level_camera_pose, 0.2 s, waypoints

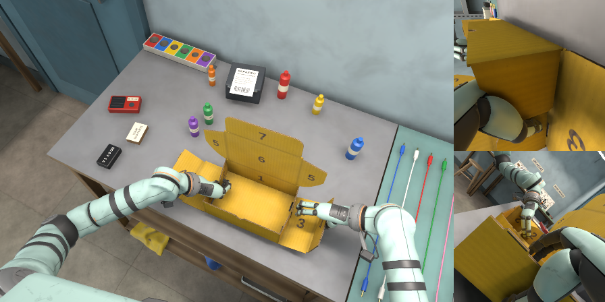R 209 827 288, -33 93 16, -84 -36 40, 60, tips 12 1 104, 18 74 106, 3 73 105. L -25 881 415, 30 71 64, -91 0 42, 0, tips 12 -35 104, 15 -45 104, 2 -43 105. Base. Camera 903, -1 86 51, 100 1 0
R552707322467593516416464540060t500500500i500500500m500500500 L494720354530571564409500542000t500500500i500500500m500500500 B500500500

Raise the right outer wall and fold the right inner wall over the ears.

R548701324466593516416463539044t500507501m500499500 L494722354531569565409500542000t504478489i502514493m502509495
